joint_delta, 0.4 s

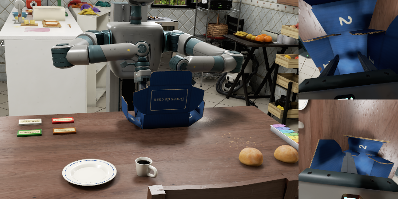R joints 91 30 -83 111 74 -94 -9, 629 -103 87, 33 -1 -94, -94 2 -33, 0. L joints 86 25 -85 102 89 -82 -14, 578 14 17, 0 -21 -98, 100 -2 0, 76. Torso joints 514. Base. Camera 2174 -563 672, -90 28 -32, 28 96 5

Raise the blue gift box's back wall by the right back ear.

R479507484551454505545500 L488500493497489509496500 T499 B500500500
